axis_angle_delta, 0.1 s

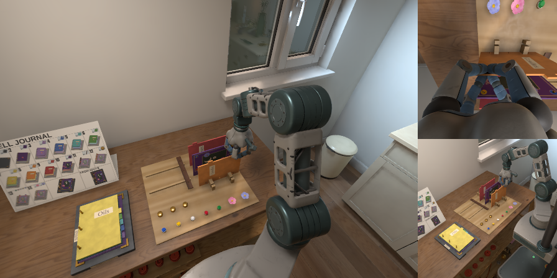R 521 -176 152, 1 0 -100, 66 75 0, 5, tips 0 -12 156, 11 0 156, 0 12 157, -12 0 156. Base. Camera 18 135 793, 69 -24 -69, -33 -94 0

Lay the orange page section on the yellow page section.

position: -0.1 1.0 1.7; gripper: 0.0; thumb: 0.0 2.1 -1.4; index: -3.3 0.0 -2.6; middle: 0.0 -3.4 -2.7; ring: 3.3 0.0 -2.5
base: 0.0 0.0 0.0
